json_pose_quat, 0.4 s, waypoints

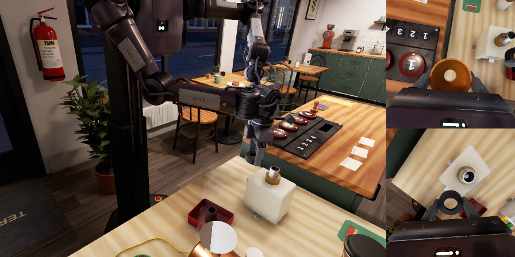R 553 -79 184, 0 0 -100, 56 -83 0, 57. L 525 130 218, 38 -8 -92, -19 -98 0, 84. Base. Camera 680 -749 595, -43 79 -44, 86 50 5
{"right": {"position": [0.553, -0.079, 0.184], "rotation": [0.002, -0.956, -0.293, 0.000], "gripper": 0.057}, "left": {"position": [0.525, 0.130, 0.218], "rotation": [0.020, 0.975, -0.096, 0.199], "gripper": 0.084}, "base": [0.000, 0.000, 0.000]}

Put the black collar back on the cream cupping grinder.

{"right": {"position": [0.622, -0.085, 0.200], "rotation": [-0.003, -0.943, -0.333, 0.000], "gripper": 0.048}, "left": {"position": [0.525, 0.130, 0.219], "rotation": [0.018, 0.976, -0.096, 0.194], "gripper": 0.079}}
